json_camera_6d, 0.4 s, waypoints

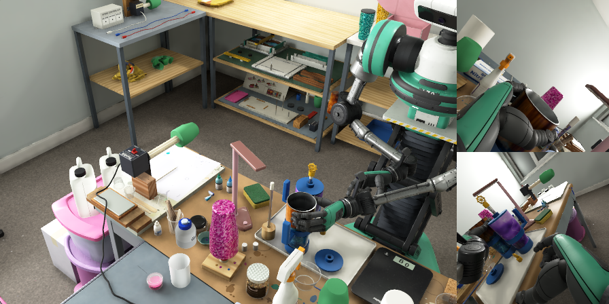R 453 152 1453, -46 74 -50, -88 -27 40, 56, tips 15 -2 124, 15 95 125, 6 43 74, -10 41 66, -21 40 59. L 205 165 1274, -97 -11 24, 26 -40 88, 70, tips 34 -6 124, 22 -93 124, 4 -89 125, -13 -88 121, -29 -86 110. Base. Camera 1051, 0 -81 -58
{"right": {"position": [0.453, 0.152, 1.453], "rotation": [-0.158, -0.620, -0.769, -0.876, -0.272, 0.399], "gripper": 0.056, "thumb": [0.015, -0.002, 0.124], "index": [0.015, 0.095, 0.125], "middle": [0.006, 0.043, 0.074], "ring": [-0.010, 0.041, 0.066], "little": [-0.021, 0.040, 0.059]}, "left": {"position": [0.205, 0.165, 1.274], "rotation": [-0.002, -0.910, -0.415, 0.261, -0.401, 0.878], "gripper": 0.070, "thumb": [0.034, -0.006, 0.124], "index": [0.022, -0.093, 0.124], "middle": [0.004, -0.089, 0.125], "ring": [-0.013, -0.088, 0.121], "little": [-0.029, -0.086, 0.110]}, "base": [0.000, 0.000, 0.000]}

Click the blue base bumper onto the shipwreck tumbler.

{"right": {"position": [0.452, 0.153, 1.452], "rotation": [-0.160, -0.619, -0.769, -0.876, -0.271, 0.400], "gripper": 0.056, "thumb": [0.015, -0.002, 0.124], "index": [0.015, 0.096, 0.125], "middle": [0.007, 0.044, 0.074], "ring": [-0.010, 0.040, 0.065], "little": [-0.022, 0.039, 0.059]}, "left": {"position": [0.206, 0.165, 1.273], "rotation": [-0.014, -0.904, -0.427, 0.265, -0.415, 0.870], "gripper": 0.055, "thumb": [0.025, -0.068, 0.105], "index": [0.020, -0.054, 0.119], "middle": [0.004, -0.070, 0.122], "ring": [-0.012, -0.079, 0.121], "little": [-0.029, -0.083, 0.111]}, "base": [0.000, 0.000, 0.000]}
